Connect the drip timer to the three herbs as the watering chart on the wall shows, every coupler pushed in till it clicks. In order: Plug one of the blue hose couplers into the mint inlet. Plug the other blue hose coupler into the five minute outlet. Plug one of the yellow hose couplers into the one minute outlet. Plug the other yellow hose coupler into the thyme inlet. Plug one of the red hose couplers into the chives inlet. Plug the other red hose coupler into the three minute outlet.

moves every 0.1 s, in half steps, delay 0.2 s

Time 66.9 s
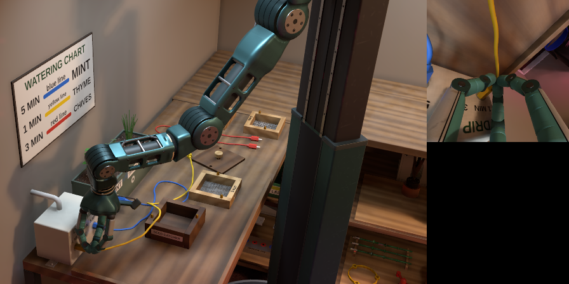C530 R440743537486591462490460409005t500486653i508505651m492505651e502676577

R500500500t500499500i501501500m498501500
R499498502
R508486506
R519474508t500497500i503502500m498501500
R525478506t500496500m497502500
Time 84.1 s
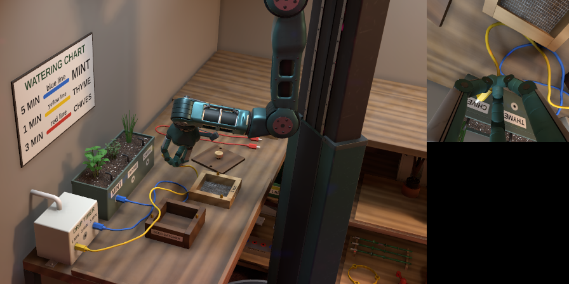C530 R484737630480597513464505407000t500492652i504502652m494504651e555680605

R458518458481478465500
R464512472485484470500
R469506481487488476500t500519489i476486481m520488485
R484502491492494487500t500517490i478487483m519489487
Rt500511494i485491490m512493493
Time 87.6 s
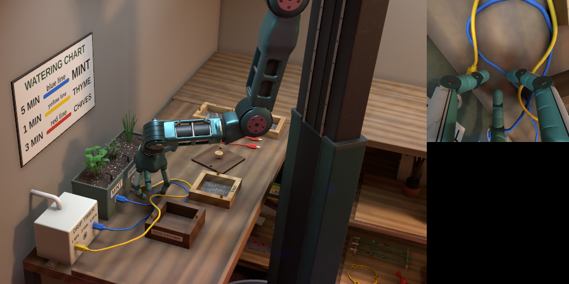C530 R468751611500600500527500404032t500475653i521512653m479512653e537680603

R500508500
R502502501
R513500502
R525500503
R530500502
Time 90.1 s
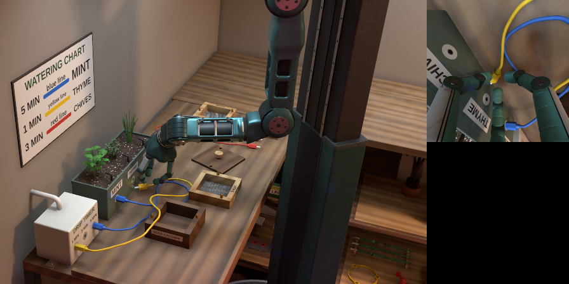C530 R467746623468594507526516405023t500480652i517510652m483510652e555680605

R500518500501500506500
R498518499
R500516500501500498500
R502510501499500492500
R503504502496500485500
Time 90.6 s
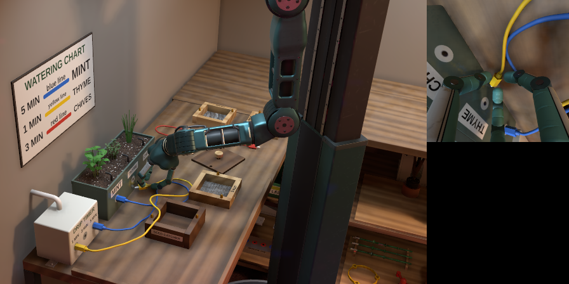C530 R466751623460591509525520405023t500480652i517510652m483510652e556680605

R504504505495500479500i501501501
R504504505494500474500
R507506505495500469500
R505506503493500468500i502501501
R507506505493500468500
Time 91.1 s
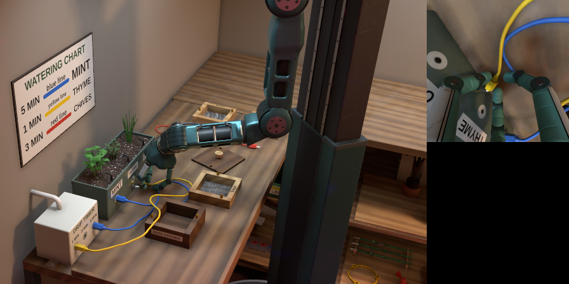C530 R467752623474596506527513405023t500480652i517510652m483510652e551681605

R507506505494500471500i504502502
R505504503495500482500
Ri505503502
Ri505503502
hold
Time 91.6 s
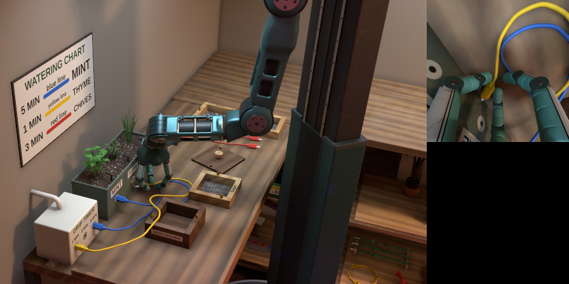C530 R469753624499600500529500404022t500480652i516509652m483510652e539680605

hold
R505502503500504500500t500499501
R507502507500506500500
R505502506i505503503
R505504503i504502502
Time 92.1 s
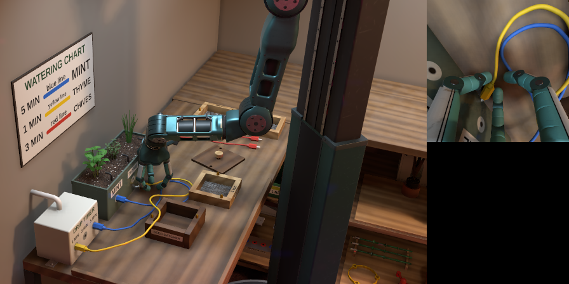C530 R470753624500600500528500404023t500480652i517510652m483510652e539680605

R503504502500502500500t500498501
Rt500503500i499500501m501499500
Rt500505500i496498500m503498500
Rt500506500i495497500
Rt500506500i495497500m504498501
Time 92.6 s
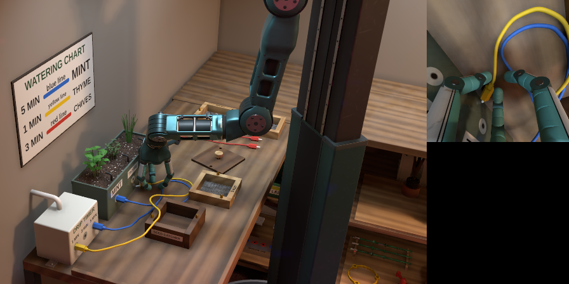C530 R470753625500600500526500403024t500480653i518510653m483510652e539680605

Rt500506499i495497499m504498500
Rt500507499i495497499m505497499
Rt500507499i495497500m506496499
Rt500502499
Ri496498500m507496499
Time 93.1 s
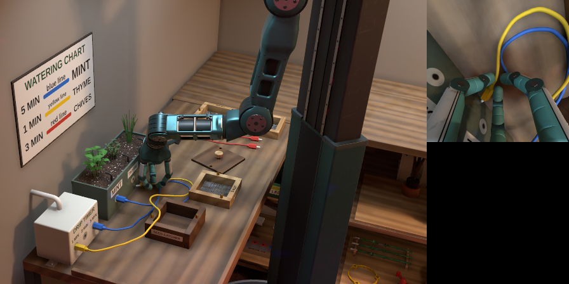C530 R470753626500600500526500403012t500486654i510506652m485509653e539680605

Ri495497499m508496498
Ri495497500
Ri495497500m507496499
Rm506497499
Ri499499499
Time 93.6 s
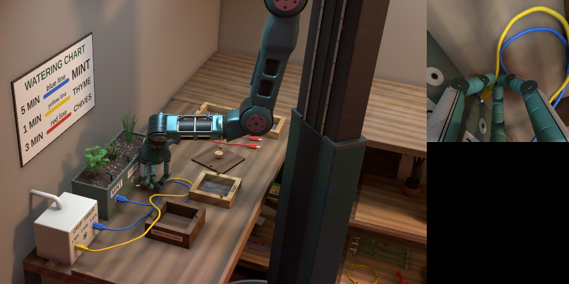C530 R470753625500600500526500403005t500485653i505503653m490506653e539680605

Rm507496499
hold
Rm507496499
R502508501t500507497i493496496m508496495
Rt500515493i483490489m518490488
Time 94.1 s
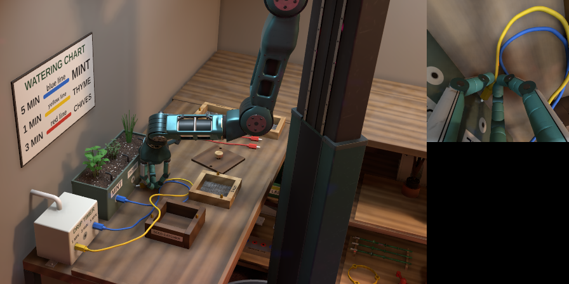C530 R470752625500600499526500403004t500485654i506503654m493504655e539680605

Rt500522488i474485480m526485479
R502506501502500501500t500524486i472484477m529484477
hold
hold
hold
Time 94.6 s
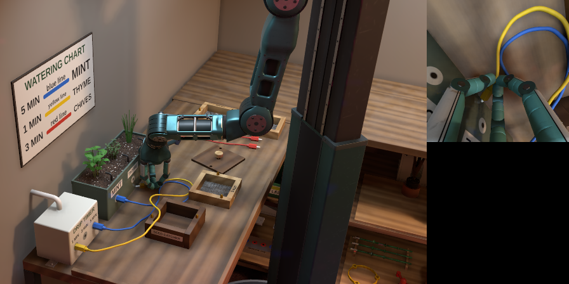C530 R470753625499600500526500403000t500487653i504503653m494504653e539680605

hold
hold
hold
hold
hold
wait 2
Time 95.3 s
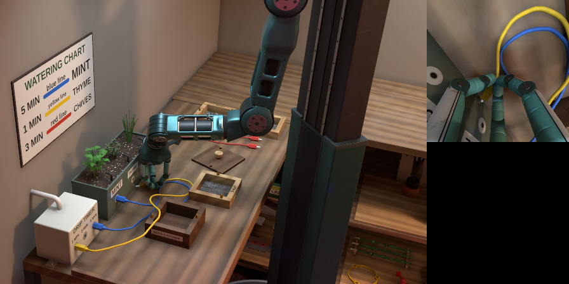C530 R470753625499600500526500404000t500487653i504502653m494503653e540680605

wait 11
R510488497500514503500
R520472489501530508500
R522466479500542510500t500520489i476486481m525485480
R524470470500548507500t500517490i479488484m522487483
R513478465499550502500t500519489i476486482m525486481
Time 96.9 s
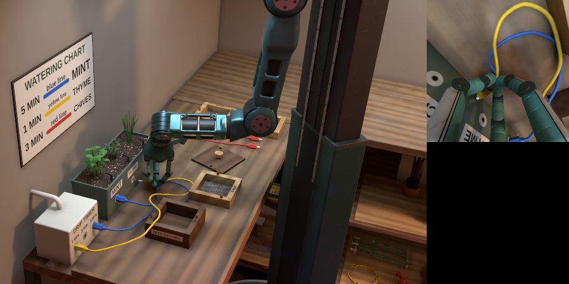C530 R474748623495600500507501400000t500487653i504502653m494503653e543681605

R499486463496548495500t500521488i474485479m527484478
R483494468496538492500t500522487i473484478m528484477
R476498476497526490500t500520489i476486481m526485480
R485500487499514494500t500518490i478487483m523487482
R495500497t500512495i485492491m516491490
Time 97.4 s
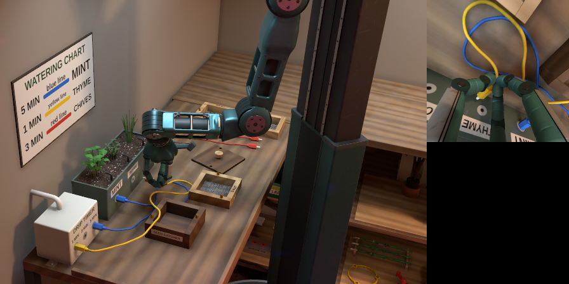C530 R473745615497600501471500404000t500487653i504502653m494503653e537680604

R500500500498500499500t500511495i486492492m515491491
Ri486492491
hold
R500500500m516491490
hold
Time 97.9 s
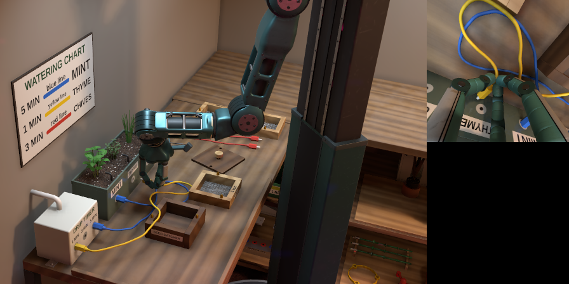C530 R472745614499600500467500406001t500487653i504503653m494504654e532679603

hold
R497498498500490500500
R492494497500478500500
R490492498500474500500
R491492499500476500500
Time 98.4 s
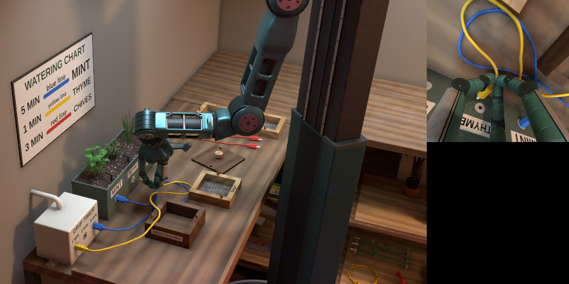C530 R471744613499600500475500403001t500487653i504503653m494504654e532679603

R496494499500484500500
R498498499
hold
hold
hold
R497502500502498501500
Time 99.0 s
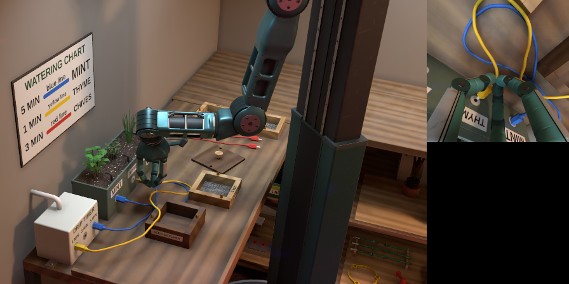C530 R470743613499600500487500401001t500487653i504503653m494504654e533679603

R496502502
R494500501
R493498503
R493500503
R493500503
R492500501
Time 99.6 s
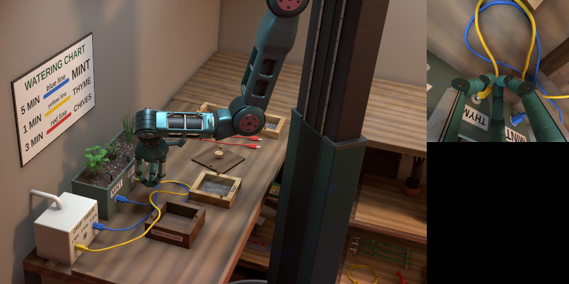C530 R469743613499600501488500401001t500487653i504503653m494504654e533679603

R490500503
R490498503
Rt500514493i483490489m518490488
Rt500516491i480489486m521488485
Rt500518490i478487484m523487483
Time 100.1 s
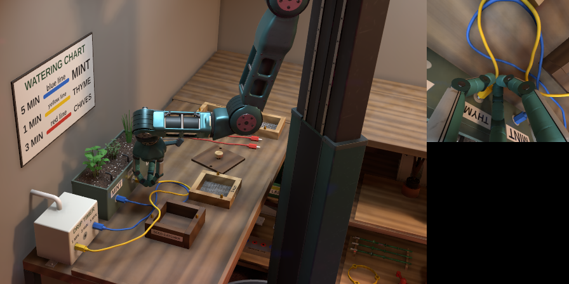C530 R467743614500600501488500401001t500487653i504503653m494504654e531679603

Rt500520488i476486481m526485480
R492500501t500523486i472484477m529483476
R488498504
R482498505500500503500
R479498505501500506500
R477498506
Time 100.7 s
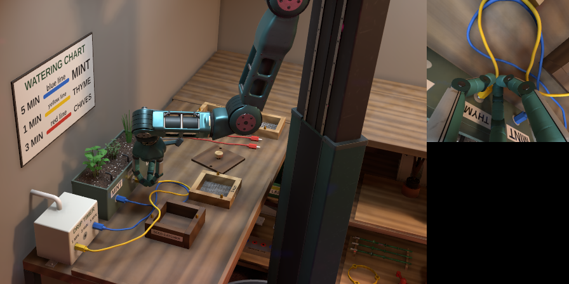C530 R467743614500600500488500401000t500487653i504502653m494503654e530679603

R475498507
R471496506501500506500
R467496506
R463496508501500508500
hold
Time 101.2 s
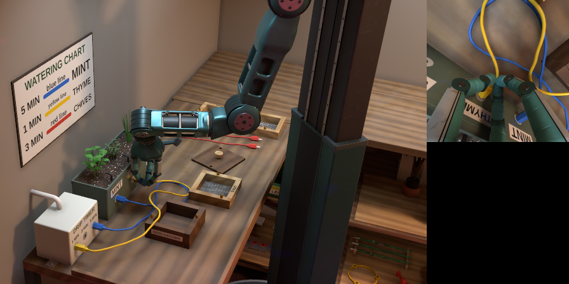C530 R466743615499600501488501401000t500487653i504502653m494503654e528678603

R465494507
hold
hold
R463492503
R458492500
R464492502
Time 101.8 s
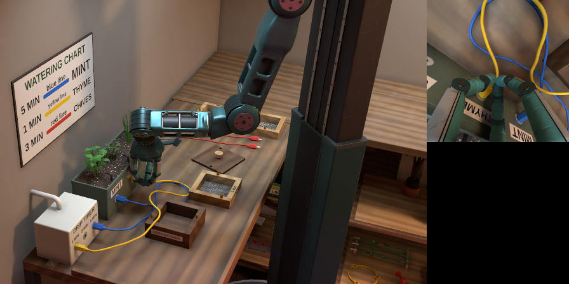C530 R465743615499600501487501401000t500487653i504502653m494504654e528678603

hold
R469490510
R469492513
R469494510
hold
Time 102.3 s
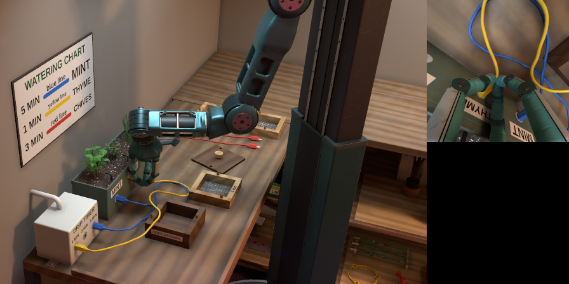C530 R464743614499600501487500401000t500487653i504502653m494504654e527678603

R468492507
R467492506
hold
hold
R475492504
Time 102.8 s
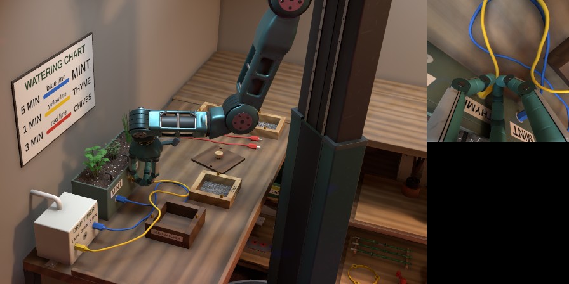C530 R464743614499600501487501401000t500487653i504502653m494504654e527678603

R482494505
R488496504
R494496501
R502496501502500504500
R506498502t500522487i473485478m528484477
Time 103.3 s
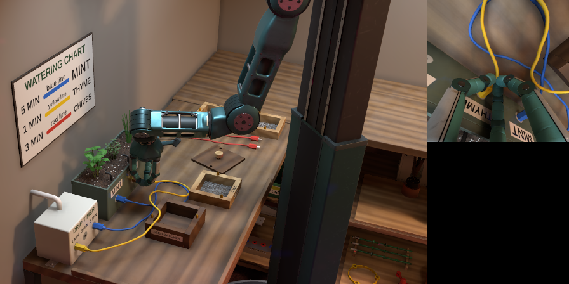C530 R465743614498600501487501401000t500487653i504502653m494504654e529678603

R504498501t500517491i481489485m521488484
R504498501t500506496i497498495m505497494
Rt500498499i508505499m494504498
Rt500497500i510506500m492504499
Rt500498500i510506501m492505500
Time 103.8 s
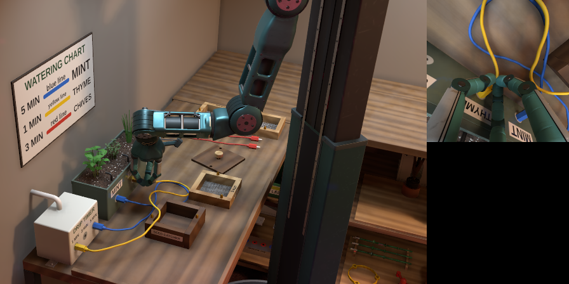C530 R465743614496600502487501401002t500486653i505503652m493504653e531679603

Ri506503501
Ri501501500m498501500
R501498498t500499500
R507486497
R514474498500500503500t500497500i502501500m498501500
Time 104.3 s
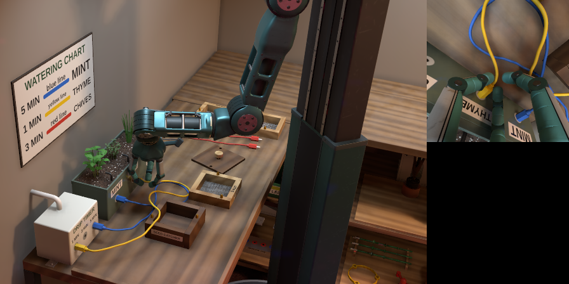C530 R466743614496600502487501401017t500484653i515509652m485509652e531679603

R523474509504500515500t500496500i503502500
R529482518509500526500
R520492514506500519500m498501500
R507496505
hold
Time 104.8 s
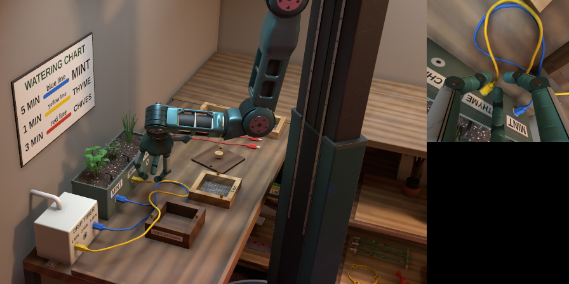C530 R470738616486599505487503401022t500480653i517510652m483510652e542680604

hold
hold
hold
R508496506500514503500
R517492514500530507500
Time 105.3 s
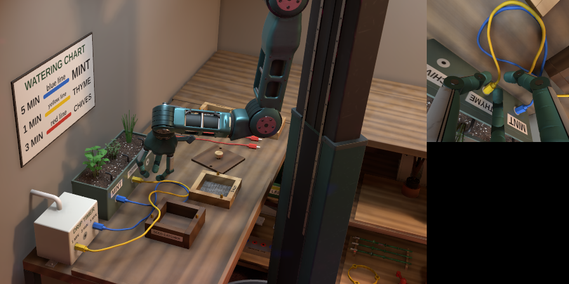C530 R471738617483598506487504401024t500479653i517510652m482510652e544681604

R529490528499542509500
R539490542499550509500
R551490556499554509500
R560492564499556509500
R564494569499558512500
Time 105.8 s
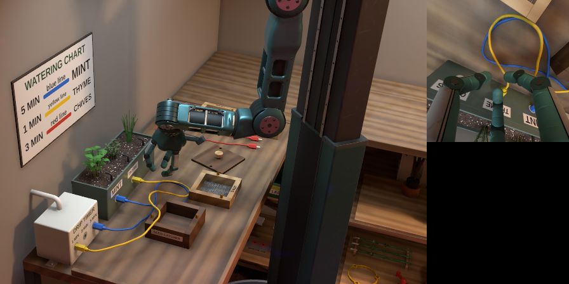C530 R477736623479597511459501409024t500479653i517510652m482510652e547681605

R567496572499560512500
R569498573499560512500
R567500574498558513500
R567502572498558513500
R567502572498558513500
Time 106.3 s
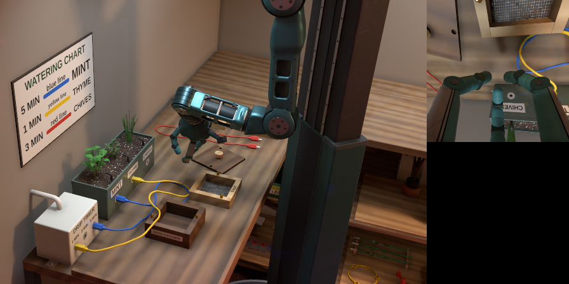C530 R496734644477595522414491449024t500479653i517510652m482510652e557680601

R567504572497558515500
R565506570497558515500
R564508569497558515500
R560508567496558517500
R560508564494558515500
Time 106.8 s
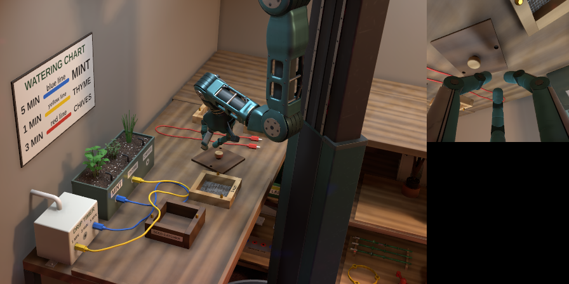C530 R515735664478593531403477502024t500479653i517510652m482510652e554680598

R559510561492558514500
R555512561493558517500
R551512556491558516500
R548514551490556515500
R544514548490556515500
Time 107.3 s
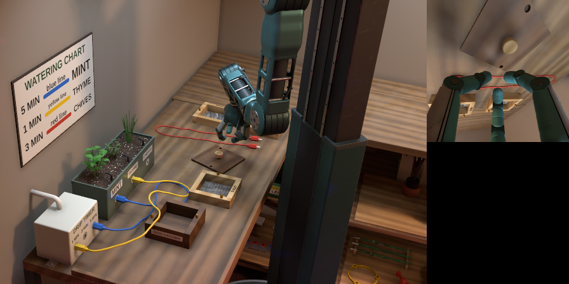C530 R531738681482592536424464553024t500479653i517510652m482510652e547681608

R541514543490558515500
R536514540488558514500
R529516535485556511500
R525516530484556508500
R518516523485554507500
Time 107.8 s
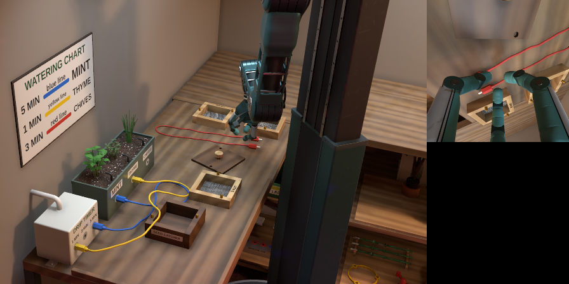C530 R541742692487593535463463585024t500479653i517510652m482510652e547679621

R510514517485550504500
R505512511486544502500
R501508506487534501500
R499504502493518500500
R499500502497506500500
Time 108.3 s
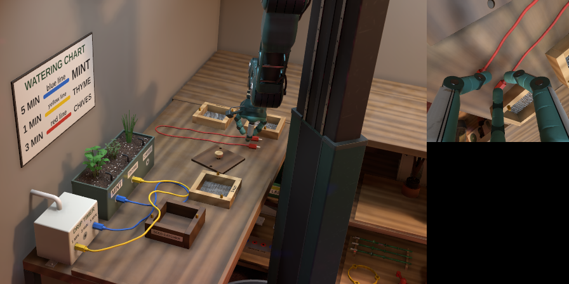C530 R546746698497597525511475596024t500479653i517510652m482510652e548675635

R500500500
hold
R498500499
R492502494498500496500
R486504492493500493500
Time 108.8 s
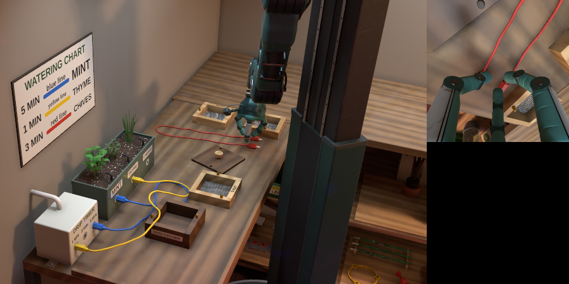C530 R545747698499598522519479596024t500479653i517510652m482510652e549674638

R486506495481500496500
R491504499483500500500
hold
hold
hold
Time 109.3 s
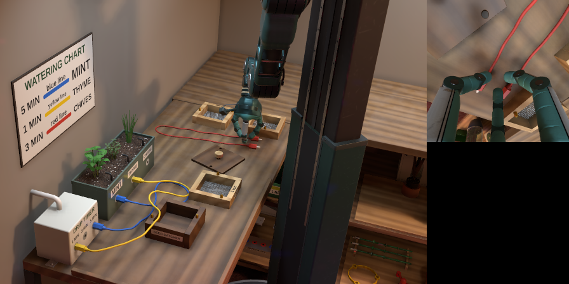C530 R543748697501599512518488598024t500479653i517510652m482510652e547672643

hold
hold
R498510499493504500500
R496518495486508502500
R496520495486508502500
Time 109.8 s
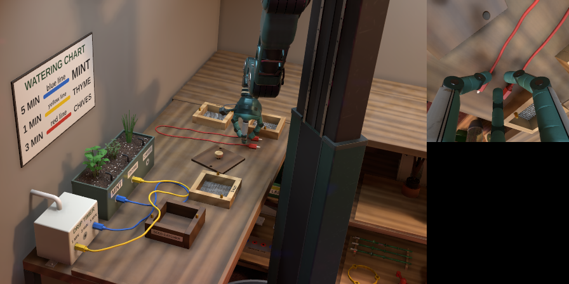C530 R543748696501599512518488598024t500479653i517510652m482510652e547672643

R498518496487506501500
R500514497492504501500
R500510500
R501506498
R500504500500500500500
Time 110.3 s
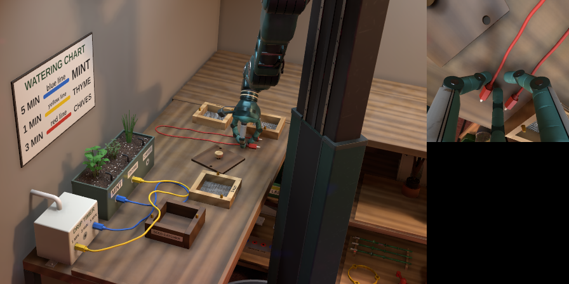C530 R542753695500600500524500597024t500480652i517510652m482510652e547666653

hold
hold
hold
Rt500504500i496498500m503498500
hold
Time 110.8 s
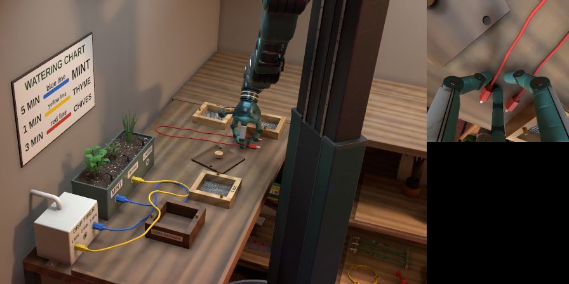C530 R542753695500600500524500597024t500480652i517510652m482510652e547665653

Rt500505500m504498500
Rt500505500i496498500m504498500
Ri496498500m504498500
Rt500505500i496498500m504498500
Rt500505500i496498500m504498500
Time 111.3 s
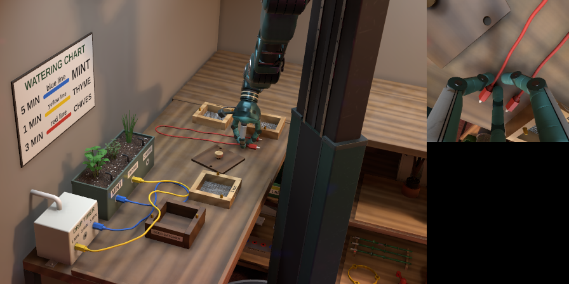C530 R542753695500600500524500597012t500485652i512507652m487508652e547665653

Rt500505500i496498500m504498500
Rt500506500i495497500m505497500
Rt500507499i494497499
Rt500503499i493496499m506496499
Ri492496498m507496498
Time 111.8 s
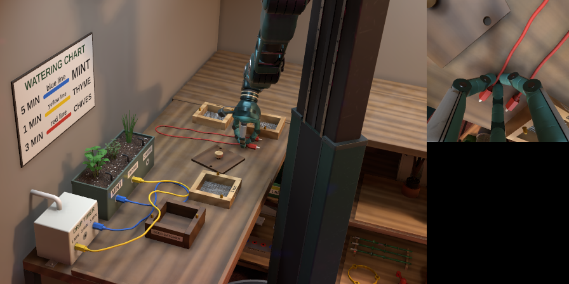C530 R542752695500600500524500597008t500488654i510506654m489506654e547666653

Ri497498498m508496498
Rm508496498
Rm508496498
Rt500508496i492495496m508495495
Rt500517492i482489489m517490488
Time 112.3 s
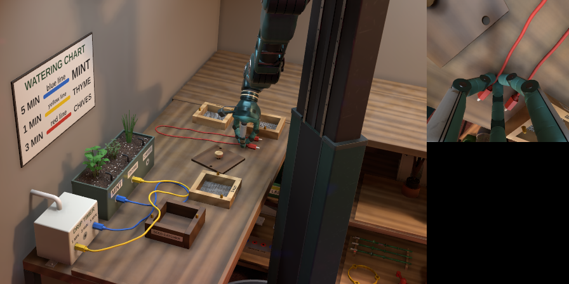C530 R542752695500600500524500597004t500486654i509505654m493504654e547666653

Rt500524486i473484480m526485479
Rt500526485i471483477m528484477
Rt500525485
hold
hold
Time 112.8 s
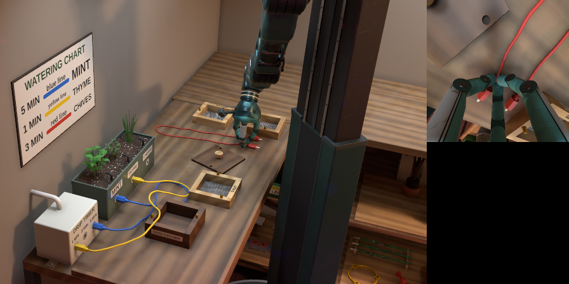C530 R542753695500600500524500597001t500488654i506503653m494503653e547666653

R498494499513500506500
R498482496525498513500
R493468495535494517500
R487458494543492518500
R476452493549486517500
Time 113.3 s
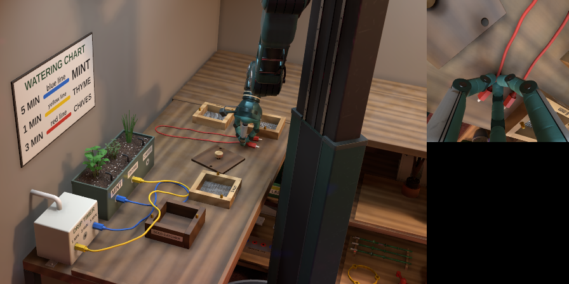C530 R541749695492598516523487596001t500488654i506503653m494503653e549673639

R463448494553478515500
R450448494553472508500
R440452492551468497500
R435458488546464486500
R434464486541462477500
